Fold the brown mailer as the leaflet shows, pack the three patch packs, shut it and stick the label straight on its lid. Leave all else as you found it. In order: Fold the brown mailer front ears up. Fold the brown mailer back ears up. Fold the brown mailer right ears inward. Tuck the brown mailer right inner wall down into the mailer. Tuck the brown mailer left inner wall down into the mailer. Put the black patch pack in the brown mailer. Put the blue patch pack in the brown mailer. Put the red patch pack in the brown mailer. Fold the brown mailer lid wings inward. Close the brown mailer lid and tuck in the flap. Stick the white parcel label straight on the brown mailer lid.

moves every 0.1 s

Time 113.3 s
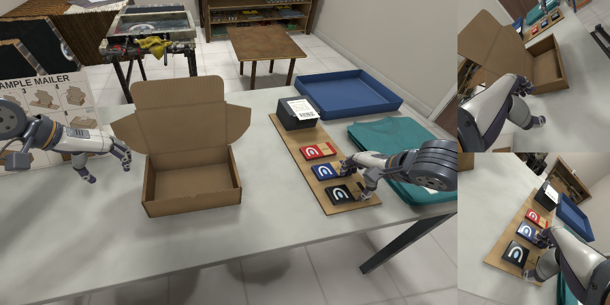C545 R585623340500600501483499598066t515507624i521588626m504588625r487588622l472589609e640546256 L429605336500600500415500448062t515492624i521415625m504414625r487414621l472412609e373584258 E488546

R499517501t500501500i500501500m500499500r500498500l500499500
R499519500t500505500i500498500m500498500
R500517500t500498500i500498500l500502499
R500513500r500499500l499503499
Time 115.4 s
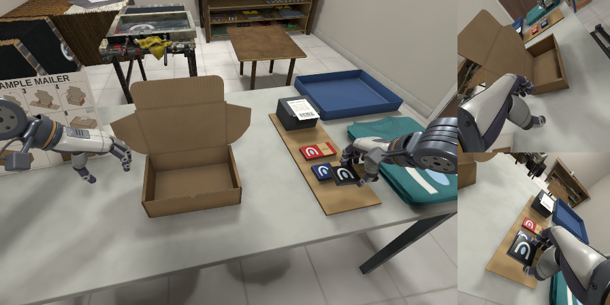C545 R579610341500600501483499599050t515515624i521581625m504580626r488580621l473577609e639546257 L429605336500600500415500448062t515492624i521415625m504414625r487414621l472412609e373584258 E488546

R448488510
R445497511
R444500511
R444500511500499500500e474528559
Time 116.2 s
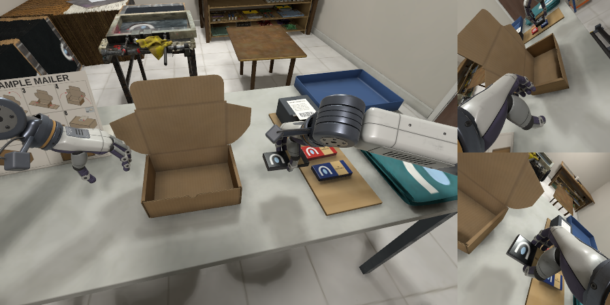C545 R535606350500600500481500598050t515515624i521581625m504580626r488580621l473577609e620567301 L429604336500600500415500448062t515492624i521415625m504414625r487414621l472412609e373584258 E488546

R445501506
R444502504e450511539
R443503502e448509535
R443504500e446507531
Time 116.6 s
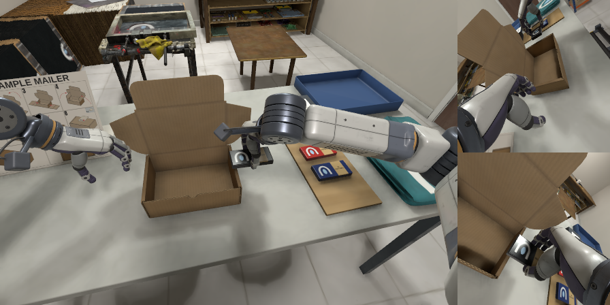C545 R513607352500600500480500598050t515515624i521581625m504580626r488580621l473577609e600573317 L429605336500600500415500448062t515492624i521415625m504414625r487414621l472412609e373584258 E488546

R443504497
R445504497
R446504497
R450504498
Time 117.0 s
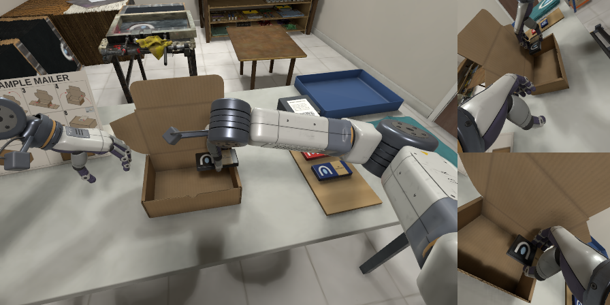C545 R490609351501600500480500598050t515515624i521581625m504580626r488580621l473577609e577576326 L429604336500600500415500448062t515492624i521415625m504414625r487414621l472412609e373584258 E488546

R457503498
R467502498e469500505
R479501499e481498503
R489500500e490498502
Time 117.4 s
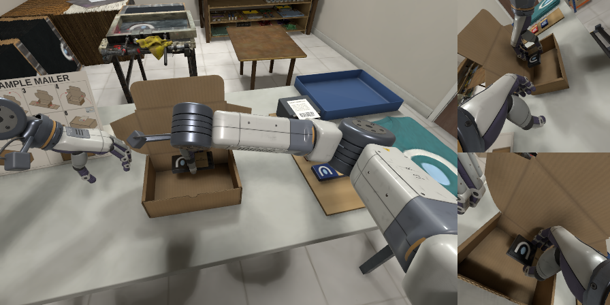C545 R476610350501600500480500598050t515515624i521581625m504580626r488580621l473577609e564576329 L429605336500600500415500448062t515492624i521415625m504414625r487414621l472412609e373584258 E488546

hold
hold
hold
Rt501511499m500496499r499499500
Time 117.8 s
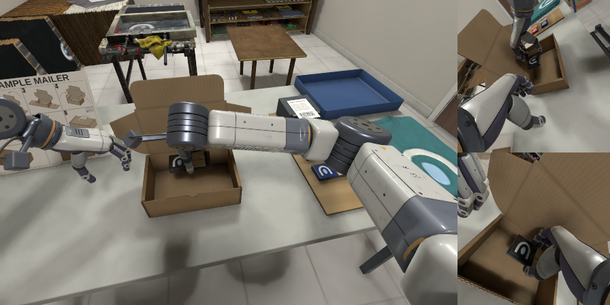C545 R475610350500600501480500598050t515515624i521581625m504580626r488580621l473577609e562576329 L429604336500600500415500448062t515492624i521415625m504414625r487414621l472412609e373584258 E488546

hold
R500504500
R500509500
R501519500
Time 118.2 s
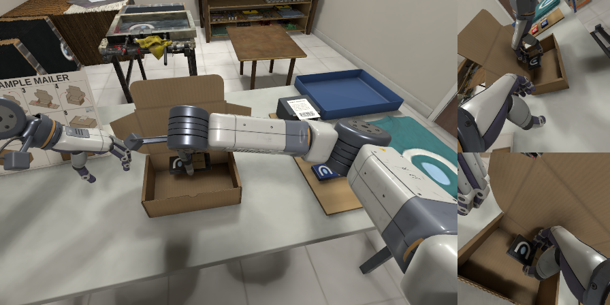C545 R475612350500600501480499598050t516515624i521581625m504580625r487580621l473577609e563577329 L429604336500600500415500448062t515492624i521415625m504414625r487414621l472412609e373584258 E488546

R501527501500501500500
R501535501
R501538501500502500500t499511498
R501532500e502514494
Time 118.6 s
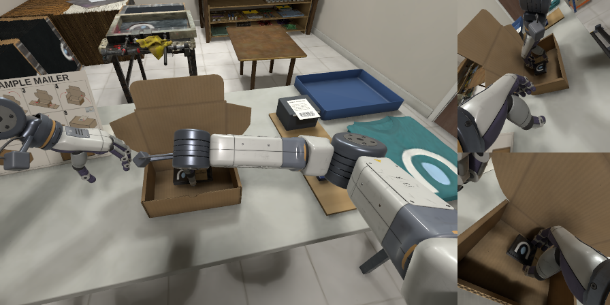C545 R476626351501600500482500598050t516515624i521581625m504580625r487580621l473577609e564583326 L429604336500600500415500448062t515492624i521415625m504414625r487414621l472412609e373584258 E488546

R500525500e502509496
R500516500e502504498
R500511500t499509499i500496500
R500505501t500503500i500498500m500499500
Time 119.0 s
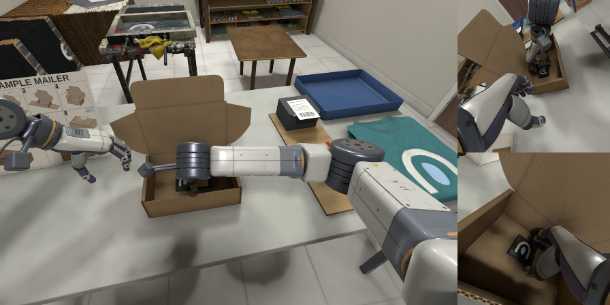C545 R476632351500600501482500598050t515515624i521581625m504580625r487580621l473577609e564586325 L429604336500600500415500448062t515492624i521415625m504414625r487414621l472412609e373584258 E488546

R500502500t500499500i500501500m500501500r500501500l500501500
Rt500497500i500503500m500503500r500503500l500503500
Rt500496500i500505500m500505500r500506500l500505500
Rt500494500i500505500m500505500l500507500
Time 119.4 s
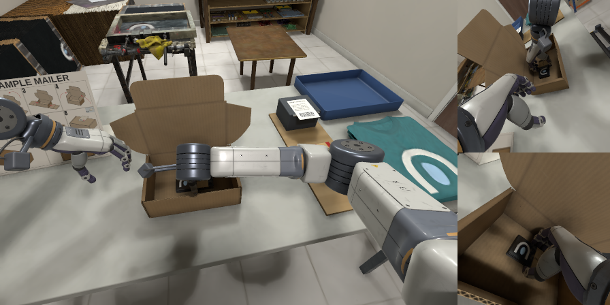C545 R476632350500600501482500598058t515512624i521585625m504584625r487584621l473581609e564587325 L429604336500600500415500448062t515492624i521415625m504414625r487414621l472412609e373584258 E488546

Ri500502500m500502500
Rt500497500
Rr501500500l500502500
Rl500502500
Rl500502500
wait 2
R500496500
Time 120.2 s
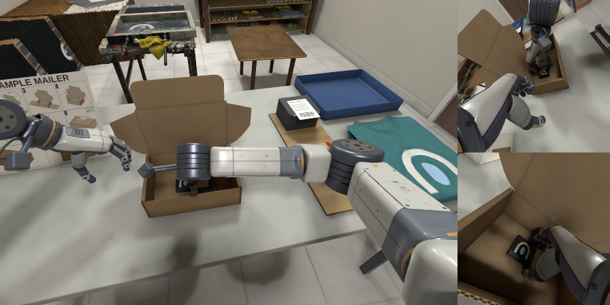C545 R476632350500600501482500598063t515508624i521586625m504585625r488586621l473588609e564587325 L429604336500600500415500448062t515492624i521415625m504414625r487414621l472412609e373584258 E488546

R500490500t500499500i500501500m500501500r500501500l500501500
R500479500
R501469499t500498500i500502500m500503500r500502500l500502500
R503458499m500502500
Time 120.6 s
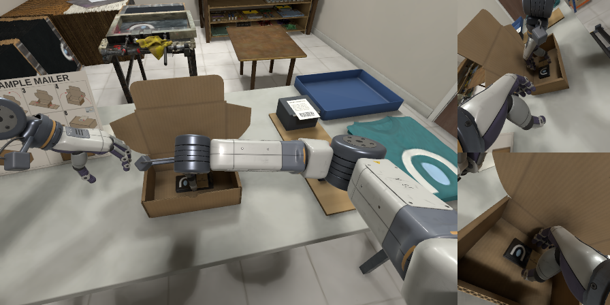C545 R476625350500600501483499598065t515507624i521587625m504587625r488587621l473589609e564584326 L429604336500600500415500448062t515492624i521415625m504414625r487414621l472412609e373584258 E488546

R508453499i500502500m500502500r500502500l500502500e505476508
R522458500i500501500
R538469501
R551484501499500500500
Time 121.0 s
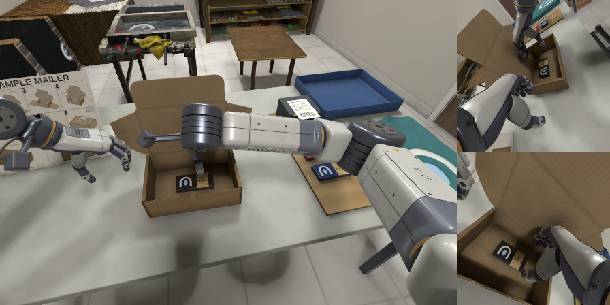C545 R484609350500600501483499598068t515506624i521588625m504588625r488589621l473591608e571576328 L429605336500600500415500448062t515492624i521415625m504414625r487414621l472412609e374584258 E488546

R557494502l500499500
R558500503
R557500503l500499501e559494476
R557501503l500499501e557490472
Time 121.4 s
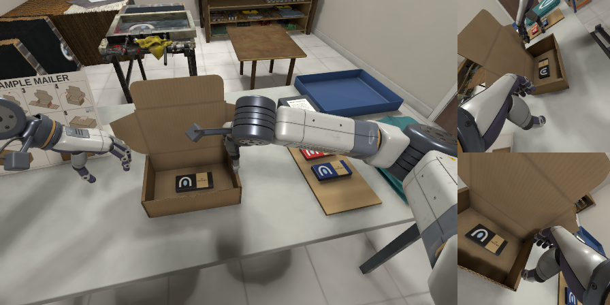C545 R506607351500600500482500598068t515506624i521588625m504588625r488589621l473590609e593575320 L429604336500600500415500448062t515492624i521415625m504414625r487414621l472412609e373584258 E488546

R557500503e555488468
R557500504l500501500e553488464
R557500506500499500500e548486461
R557500508e545484458
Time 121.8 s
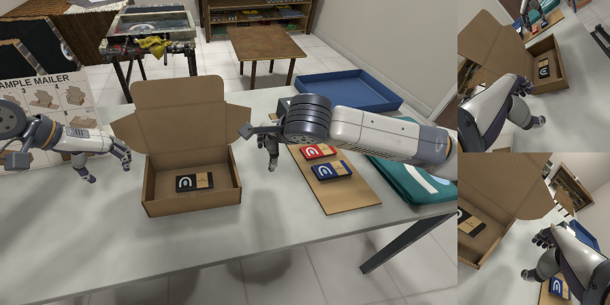C545 R529607353500600500482500598068t515506624i521588625m504588625r488589621l473590609e614569306 L429604336500600500415500448062t515492624i521415625m504414625r487414621l472412609e373584258 E488546

R557500508500499500500
R557501508
R556501508500499500500
R556501508
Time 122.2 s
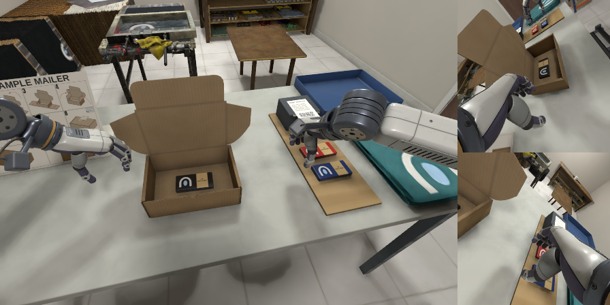C545 R552608356500600500481500598068t515506624i521588625m504588625r488589621l473590609e629563289 L429605336500600500415500448062t515492624i521415625m504414625r487414621l472412609e373584258 E488546

R555502508500499500500
R554510508
R548519507
R536526506
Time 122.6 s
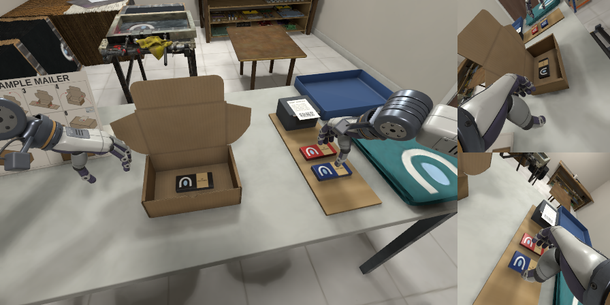C545 R574611359500600500480500598068t515506624i521588625m504588625r488589621l473590609e636556275 L429605336500600500415500448062t515492624i521415625m504414625r487414621l472412609e373584258 E488546

R522528505
R511523503
R506515501
R503506500
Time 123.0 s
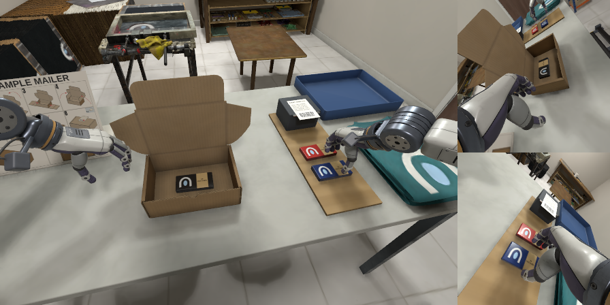C545 R580620360500600500480500598068t515506624i521588625m504588625r488589621l473590609e636556272 L429605336500600500415500448062t515492624i521415625m504414625r487414621l472412609e373584258 E488546

hold
R500500500
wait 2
R500503500500499500500
R500506500t500501500i500499500r500499500l500499500
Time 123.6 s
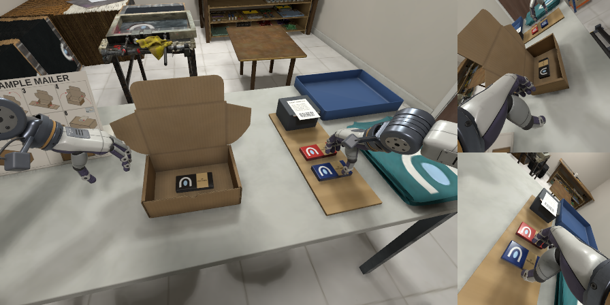C545 R580621360500600500479500598068t515506624i521588625m504588625r488589621l473590609e636556273 L429605336500600500415500448062t515492624i521415625m504414625r487414621l472412609e373584258 E488546

R500512501m500499500
R500516502r500498500l499499500
R500518501t500506500i500497500m500498500
R500517500500499500500t500501500i500499500m500499500r500498500l499502499
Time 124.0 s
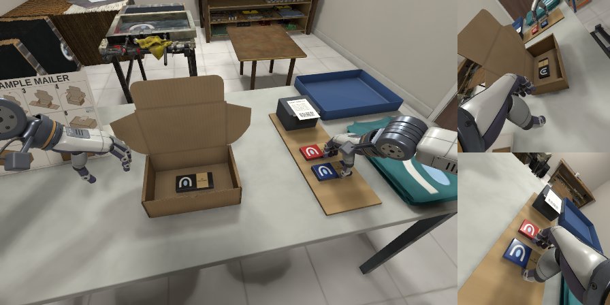C545 R580627361500600500479500598065t515507624i521587625m504588625r488587621l473585610e636558274 L429605336500600500415500448062t515492624i521415625m504414625r487414621l472412609e373584258 E488546

R500514500t500505500i500497500m500498500
R500511500t500499500i500499500
hold
R500502500
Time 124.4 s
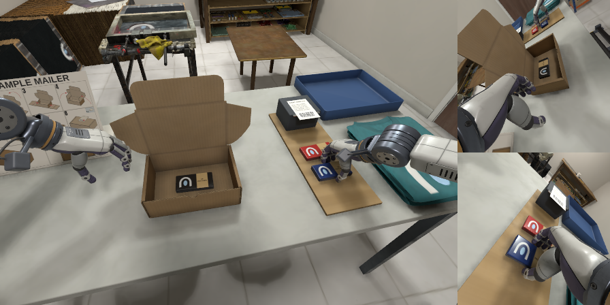C545 R580632361500600500478500598061t515509624i521585625m504586625r488586621l474584610e636559275 L429605336500600500415500448062t515492624i521415625m504414625r487414621l472412609e373584258 E488546

hold
Rt500505500i500495500m500489500r500490500l499495499
hold
Ri500495500m500495500r500495500
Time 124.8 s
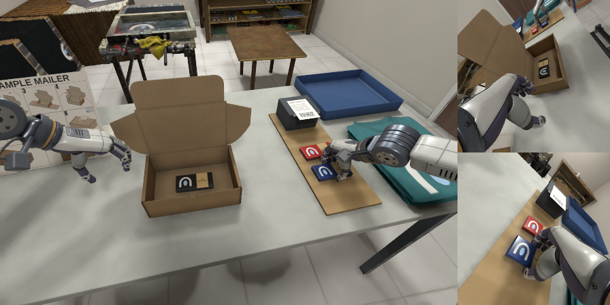C545 R580632361500600500478500598053t516511624i521581625m504578626r488578621l473579610e636559275 L429605336500600500415500448062t515492624i521415625m504414625r487414621l472412609e373584258 E488546

Rt499500500i500495500m500502500r500497500l499500499
Ri500495500r500501500l500499500
Rt500503500i500499500m500497499l500496500
Rt501509500i500499500m500495499r500499500
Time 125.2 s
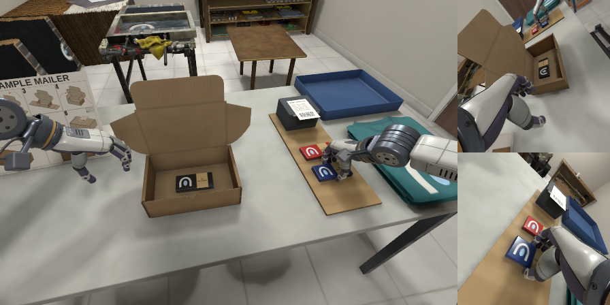C545 R580631361500600500478500598053t515511624i521578625m504579625r488579621l473577610e636559275 L429605336500600500415500448062t515492624i521415625m504414625r487414621l472412609e373584258 E488546

Rt501514499i500497500m500495499
R500497500i500495500
R500493500i500493499m500495499l500498500
R500484500m500494499
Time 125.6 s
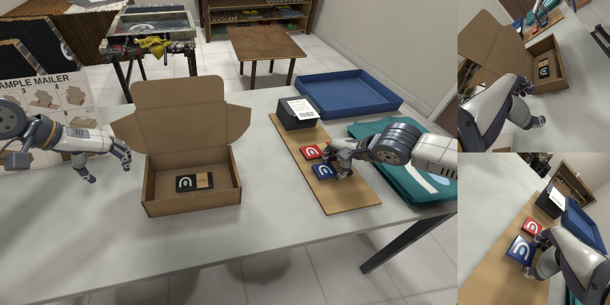C545 R580630361500600500478500598050t516513625i521578625m504578625r488578622l473575609e636558274 L429605336500600500415500448062t515492624i521415625m504414625r487414621l472412609e373584258 E488546

R500473500
R497462499r500498500
R493453499
R481455497500501500500
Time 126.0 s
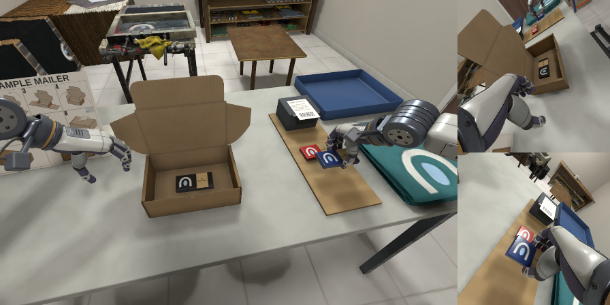C545 R579614361500600501478499598050t516513625i521578625m504577625r488577622l473574609e636556273 L429605336500600500415500448062t515492624i521415625m504414625r487414621l472412609e373584258 E488546

R464465495
R450480492
R444492492499501500500e484516536
R442498491e479516541
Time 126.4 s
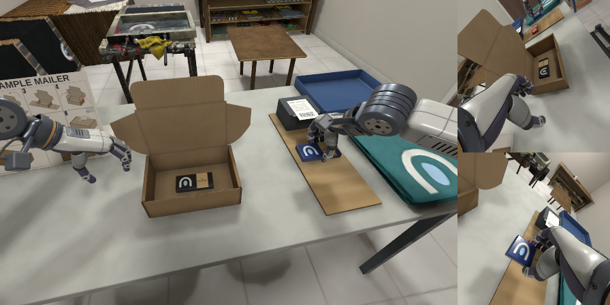C545 R559607357500600500480500598050t516513625i521578625m504577625r488577622l473574609e633560282 L429605336500600500415500448062t515492624i521415625m504414625r487414621l472412609e373584258 E488546

R441500491500501500500e475518543
R441500491500501500500e469519545
R441500491500501500500e463518546
R441500492500501500500e459517545
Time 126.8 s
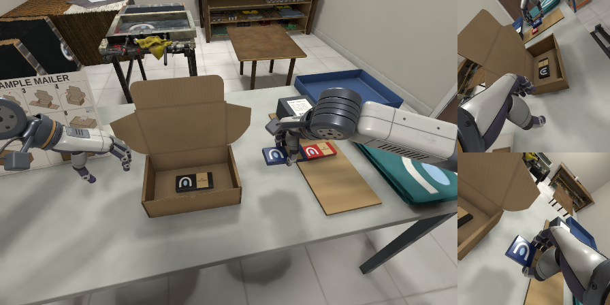C545 R538606354500600500481500598050t516513625i521578625m504577625r488577622l473574609e621567299 L429604336500600500415500448062t515492624i521415625m504414625r487414621l472412609e373584258 E488546

R441501492500501500500e455516543
R442502494
R441503495
R441504497t499513499
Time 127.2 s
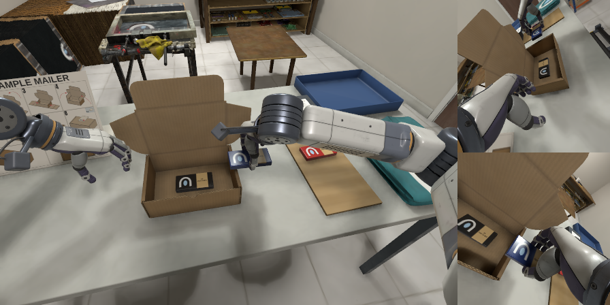C545 R512607351500600500482500598050t516513625i521578625m504577625r488577622l473574609e601573316 L429605336500600500415500448062t515492624i521415625m504414625r487414621l472412609e373584258 E488546

R442504498
R442504498e443504524
R442504498
R448503498
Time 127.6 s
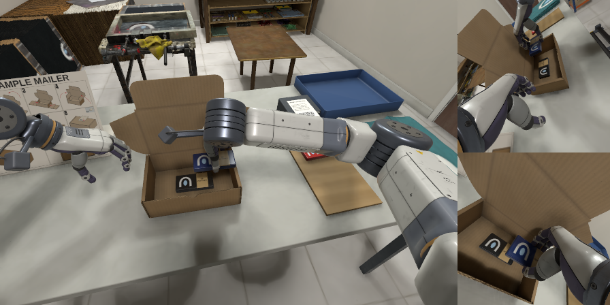C545 R488609351500600500482500598050t515513625i521578625m504577625r488577622l473574609e578576326 L429604336500600500415500448062t515492624i521415625m504414625r487414621l472412609e373584258 E488546

R455503499
R467502500
R479502499
R489501499
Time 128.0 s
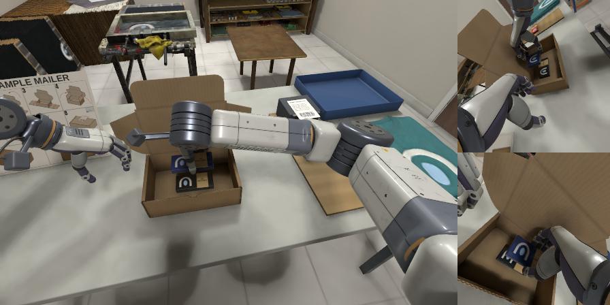C545 R476610350500600500482500598050t515513625i521578625m504577625r488577622l473574609e564577328 L429604336500600500415500448062t515492624i521415625m504414625r487414621l472412609e373584258 E488546

R496500500
hold
hold
hold
R500504500
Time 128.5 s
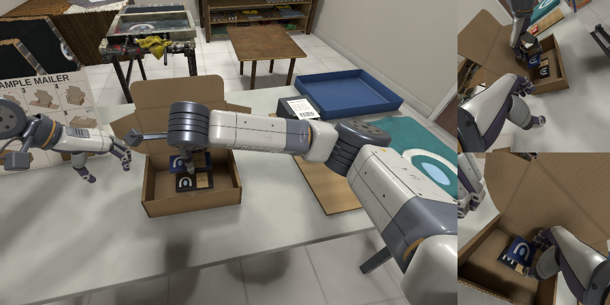C545 R476610351500600500482500598050t515513625i521578625m504577625r488577622l473574609e563577329 L429604336500600500415500448062t515492624i521415625m504414625r487414621l472412609e373584258 E488546

R500509500
R500517500
R500524500e502509497
R500530500e503511496
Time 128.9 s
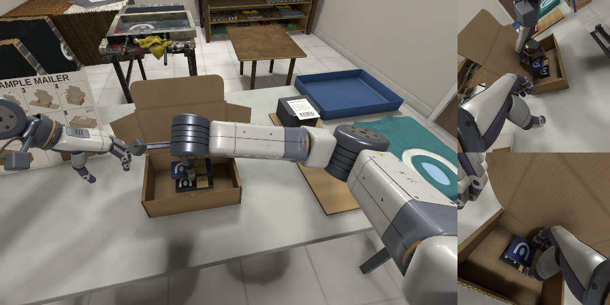C545 R476617351500600500482500598050t515513625i521578625m504577625r488577622l473574609e563580328 L429604336500600500415500448062t515492624i521415625m504414625r487414621l472412609e373584258 E488546

R500531500
R500526500
R501520499
R500513500
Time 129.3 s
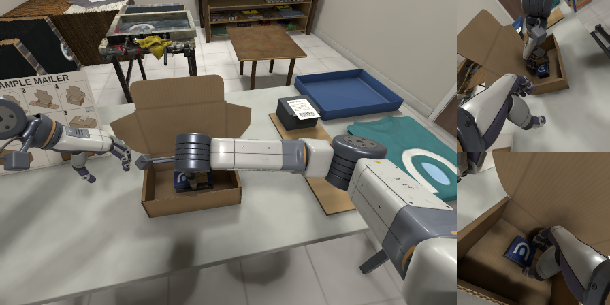C545 R476627350500600500482500598050t515513625i521578625m504577625r488577622l473574609e564584326 L429604336500600500415500448062t515492624i521415625m504414625r487414621l472412609e373584258 E488546

R500509500t500509499i500496500m501497500
R500504500t500503500i500499500m500499500r500499500
Rt500499500i500501500m500501500r500501500l500501500
Rt500497500i500503500m500503500r500503500l500504500
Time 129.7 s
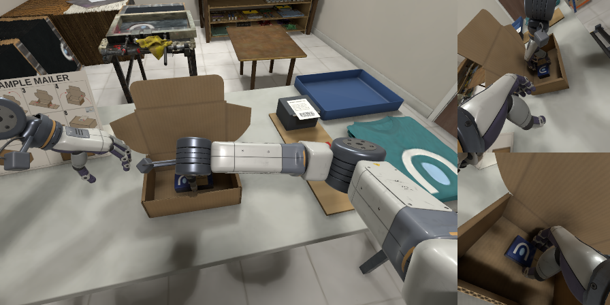C545 R476629350500600500482500598053t516511625i521579625m504579626r488578622l473574609e564586325 L429604336500600500415500448062t515492624i521415625m504414625r487414621l472412609e373584258 E488546

R500500500t500495500i500505500m500505500r500506500l500506500
Rt500495500i500507500m500507500r500508500l500513500
Rt500498500i500505500r500506500
Rm500503500
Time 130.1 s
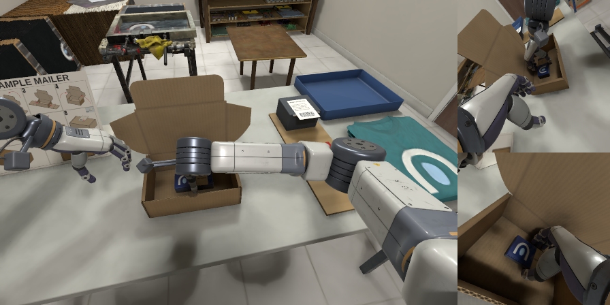C545 R476629350500600500482500598064t515507625i521586625m504586626r487586622l473588610e564586325 L429604336500600500415500448062t515492624i521415625m504414625r487414621l472412609e373584258 E488546

hold
hold
R500496500
R500490500i500501500m500501500r500501500l500501500
R500479499
